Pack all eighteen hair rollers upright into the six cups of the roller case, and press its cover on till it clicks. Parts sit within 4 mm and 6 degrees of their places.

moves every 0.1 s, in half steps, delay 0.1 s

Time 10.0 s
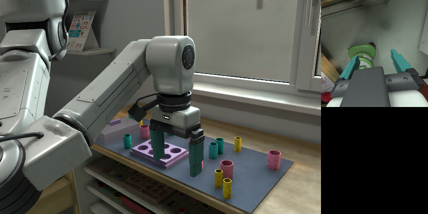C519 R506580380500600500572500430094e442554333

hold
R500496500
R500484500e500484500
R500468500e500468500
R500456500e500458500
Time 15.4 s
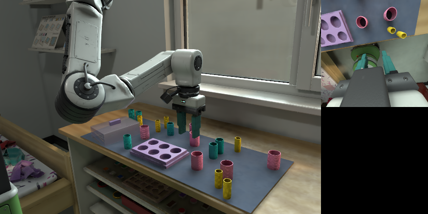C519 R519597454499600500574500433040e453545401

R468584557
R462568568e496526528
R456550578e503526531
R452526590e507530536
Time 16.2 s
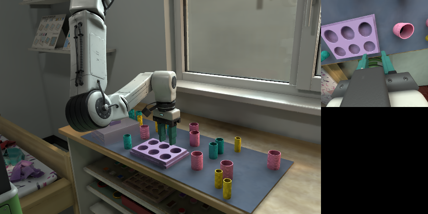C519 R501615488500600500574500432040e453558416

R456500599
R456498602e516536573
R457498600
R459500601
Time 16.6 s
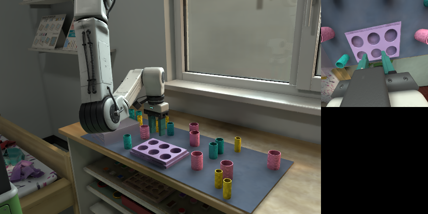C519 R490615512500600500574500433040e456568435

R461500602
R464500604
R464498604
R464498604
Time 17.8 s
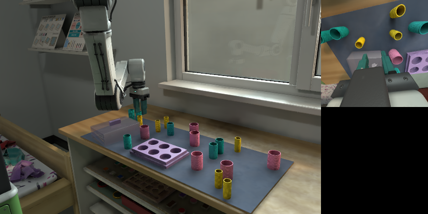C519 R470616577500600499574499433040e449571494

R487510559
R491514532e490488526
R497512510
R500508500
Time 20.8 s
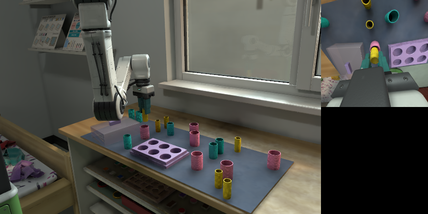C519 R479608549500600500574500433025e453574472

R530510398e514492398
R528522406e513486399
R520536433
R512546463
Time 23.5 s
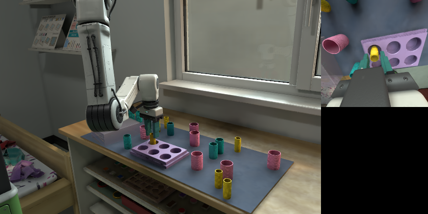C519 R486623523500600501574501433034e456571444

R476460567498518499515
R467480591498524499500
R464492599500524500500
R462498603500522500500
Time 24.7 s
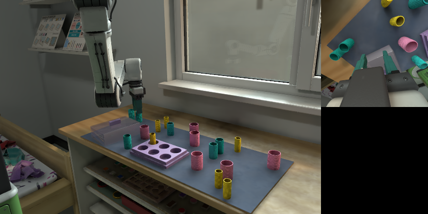C519 R465615582500600500535500406049e448569498

R462498603502522501500
R462500603503522499500
R464502599501520498500
R472506583500512500500
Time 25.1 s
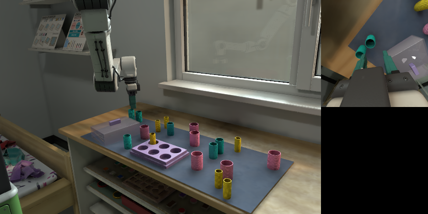C519 R457616604500600500519500402049e444559519

R480510560502504501500
R489514531
R498512508
R503508499
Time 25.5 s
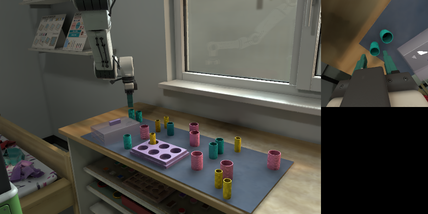C519 R453618615500600500515500401049e442548532

hold
hold
hold
R500526500
R500550500500502500484
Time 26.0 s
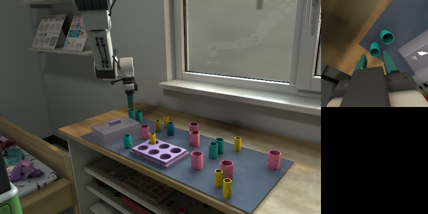C519 R453619615500600500515500401049e443548532

R501550498
R500534500
R498518499
hold
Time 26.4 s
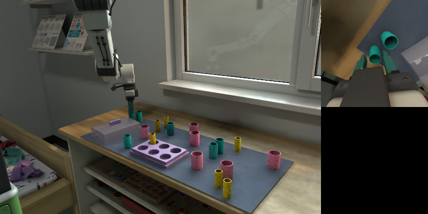C519 R454628615500600500515500401049e443546535

hold
hold
R500500500
R500500500500500500489
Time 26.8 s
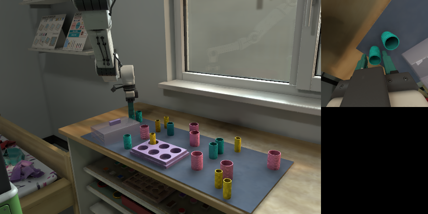C519 R453629615500600500515500401041e443546535

hold
hold
hold
R500468500
R501436498500498500500
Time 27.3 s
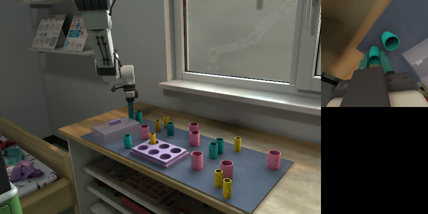C519 R453626615500600500515500401034e443547534

R503414486500490500500
R510410471500484500500
R520428445498480499500
R528454422498480499500
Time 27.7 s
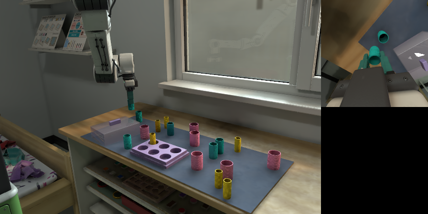C519 R456609609500600501525501403034e443554525

R534478407498480499500
R536494401497480501500
R537500399497480501500
R537502399498478499500
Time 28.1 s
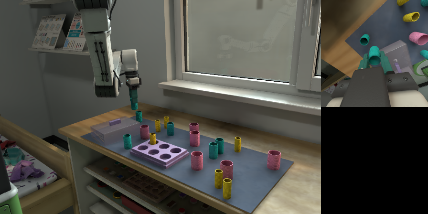C519 R462606592500600501537501407034e445563512

R537502399498478499500
R535502398497480501500
R537500399497480501500
R537500399498480499500
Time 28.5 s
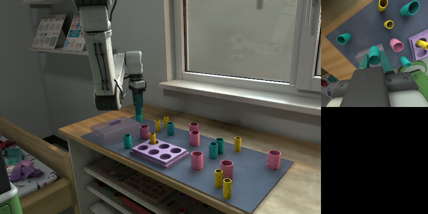C519 R469606570500600501551501414034e449571494

R537500399498480499500
R537502399500480500500
R536502401499480502500
R534500400497480501500
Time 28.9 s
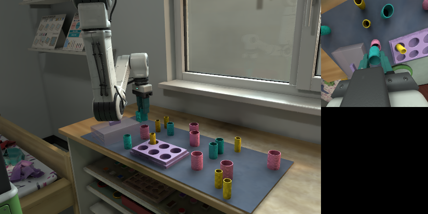C519 R477606549500600501563501422034e452574474

R536500401498480499500
R534502404500480500500e513490408
R528506422
R520512445
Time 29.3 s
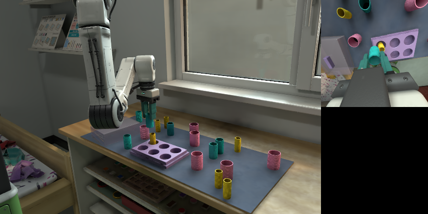C519 R485607526500600501574501432034e455572451

R511514469
R504512489
R500508500
hold
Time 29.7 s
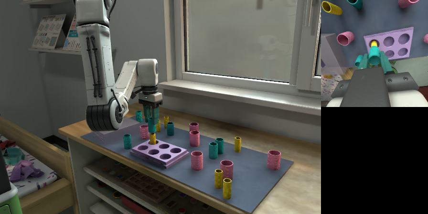C519 R487609522500600500574500432034e455571447

R500500500
hold
R500502500
R500510500
R500522500
R500536500
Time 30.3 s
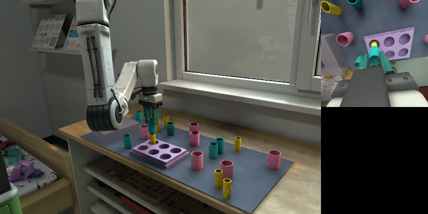C519 R487611522500600500574500432034e455571447

R500546500
R500550500
R500550500500498500500
R499540497
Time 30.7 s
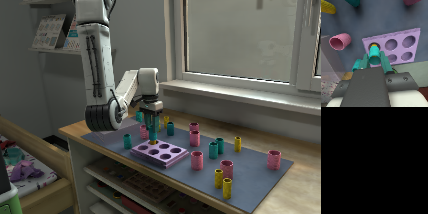C519 R487620523500600500574500432034e455571445

R499530497
R500518500
R501508503500500500510
R500502500500500500509
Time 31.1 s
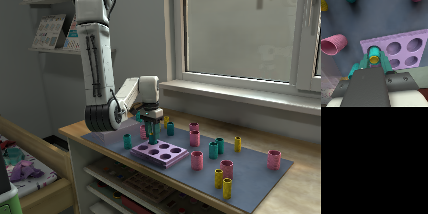C519 R487627522500600500574500433034e455571444

R500500500
hold
hold
hold
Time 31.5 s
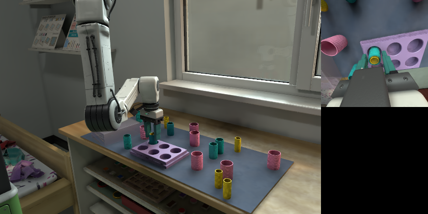C519 R487627523500600500574500433043e455571444

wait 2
R500474500
R498450503
R491442520e505504519
R485452540500500500515
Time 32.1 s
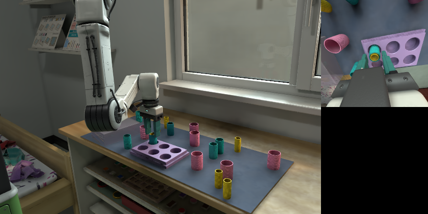C519 R487622523500600500574500433043e454571445

R477472561
R469490575
R468500581
R469502579
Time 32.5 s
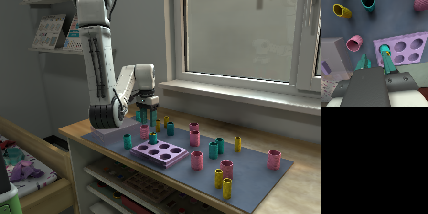C519 R482615535500600500574500433049e455573456

R474506566
R481510546
R489514524
R496512507
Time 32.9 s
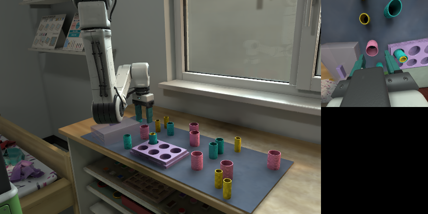C519 R476617549500600500574500433058e453574469

R500508500
hold
hold
hold
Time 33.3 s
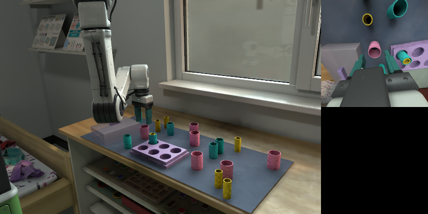C519 R476619550500600500574500433058e453574470

R500526500
R500550500500500500484
R501550498
R500534500
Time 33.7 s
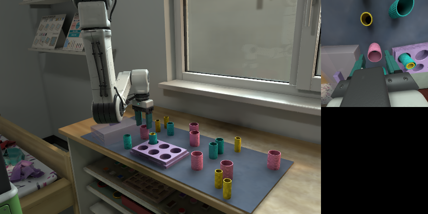C519 R476626550500600500574500433058e453574469

R500518500
hold
hold
R500500500501500498495
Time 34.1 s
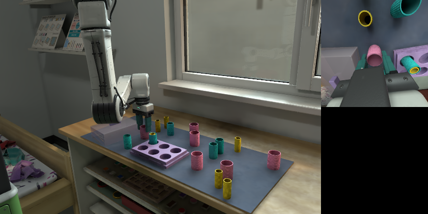C519 R476629550500600500574500433043e453574469

hold
R500500500500500500500
hold
hold
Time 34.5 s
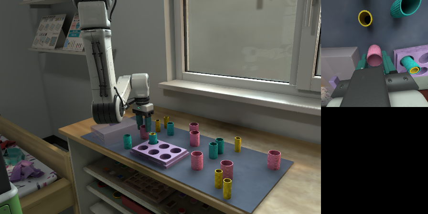C519 R476629550500600500574500433043e453574468

hold
R501472498
R502442497
R504422484
R511418469
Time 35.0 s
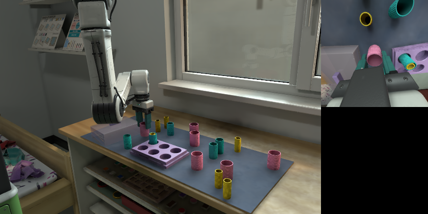C519 R476623549500600500574500433043e453574469

R522430446
R530448427
R534470416e511496432
R533488413
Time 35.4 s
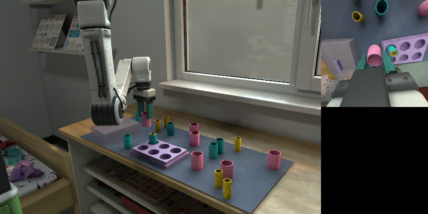C519 R480608539500600501574500433043e454574462

R527502428
R521510447
R511514472
R503514490
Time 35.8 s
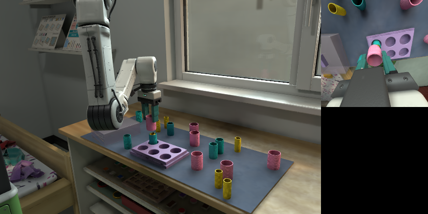C519 R486608524500600500574500433043e455572448

R500508500
hold
R500500500
hold
R500502500
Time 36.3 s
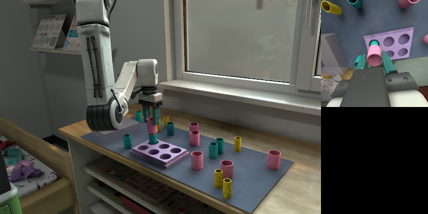C519 R487610522500600500574500433043e455572447

R500510500
R502522501
R502536501
R500546500
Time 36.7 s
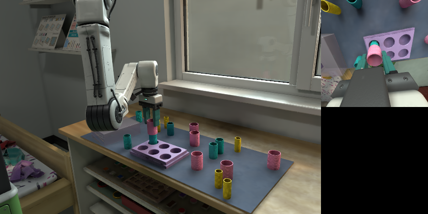C519 R487612523500600500574500433043e455571446

R498552499
R498550499
R500540500
R500528500
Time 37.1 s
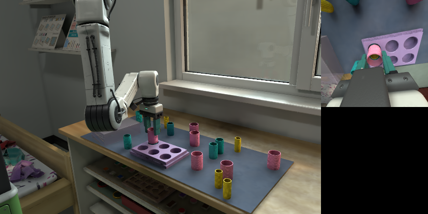C519 R487623523500600500574500433043e455571445

R500518500
R500508500500500500510
R500502500500500500509
hold
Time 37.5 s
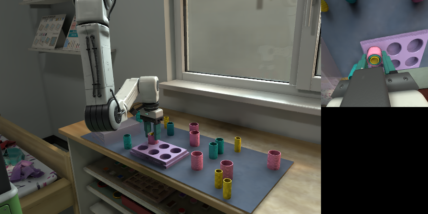C519 R487627523500600500574500433043e454571445

hold
hold
hold
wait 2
R500472500
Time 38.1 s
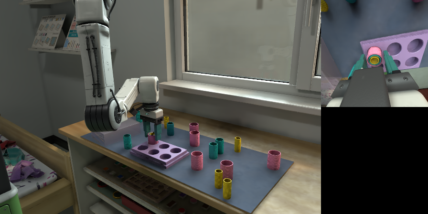C519 R487627523500600500574500433052e454571445

R502446505e505502507
R504442534
R507456564500500500488
R509474586
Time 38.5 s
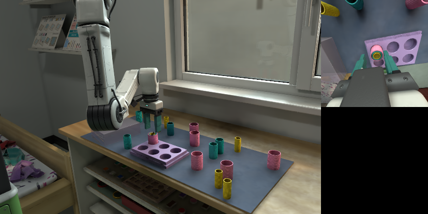C519 R487617530500600500574500433052e455573453

R510490593
R509498594
R510500595
R510500595
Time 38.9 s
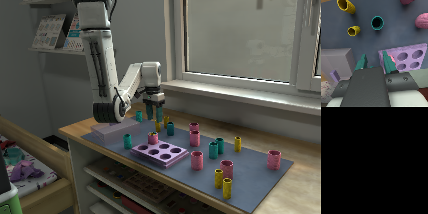C519 R489615547500600500574500433042e454574470

R511500591
R508506576
R506510554
R505512528
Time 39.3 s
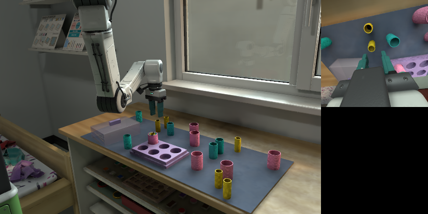C519 R491617565500600500574500433040e453572490

R502512508
R500508500
hold
hold
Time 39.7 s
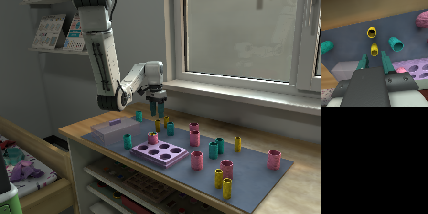C519 R492619567500600500574500433040e453571493

hold
R498526499
R498550499500500500484
R498550499
R500534500
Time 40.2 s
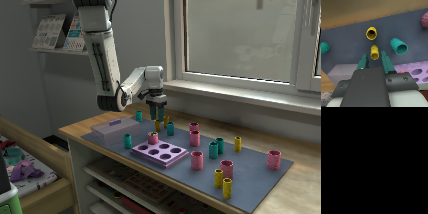C519 R491626567500600500574500433040e453571492

R500518500
hold
R500500500
R500500500500500500495
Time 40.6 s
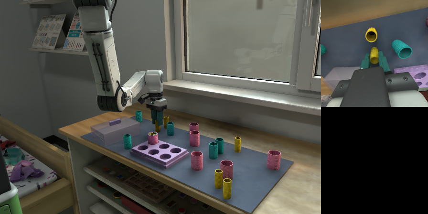C519 R491629567500600500574500433026e453571492

hold
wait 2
R499468497
R498436492
R492418473
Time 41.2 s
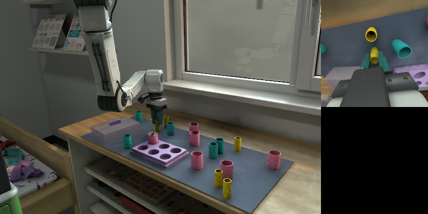C519 R491627567500600500574500433025e453571492

R486420451
R480434426
R475454410
R472472399
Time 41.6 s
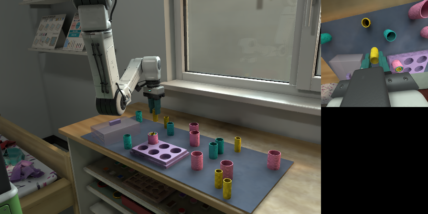C519 R489610557501600501574500433025e453573483

R471486396
R470496395e512496381
R471500394e515486375
R471500394
